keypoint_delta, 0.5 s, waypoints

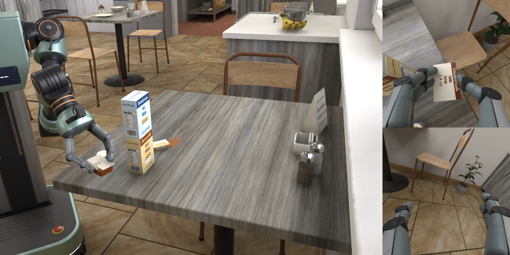R -814 662 751, 78 34 -53, -41 -38 -83, 126, tips 0 -75 146, 12 74 147, -12 74 147. L -238 439 741, 51 76 -41, -74 14 -66, 33, tips 0 26 145, 12 -24 147, -12 -26 147. Camera 1252, -1 43 90, 100 3 0

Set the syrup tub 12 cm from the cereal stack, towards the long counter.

R501500500499499501500499501 L535514458541498540504502535t500492497i500507499m500509498
